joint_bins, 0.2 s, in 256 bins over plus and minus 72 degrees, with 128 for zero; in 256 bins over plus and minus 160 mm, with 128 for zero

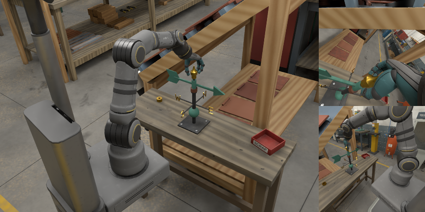R joints -27 16 -8 95 -25 40 49, 545 131 1042, -2 2 -100, 97 -24 -2, 38, tips 13 14 104, 18 65 106, 4 65 105. Torso joints 550. Base. Camera -363 -721 1758, 51 63 -58, 74 -67 -6

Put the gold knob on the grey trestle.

120 143 122 107 128 160 164 116 128 129 128 128 126 128 128 127 128 128 128 128 128
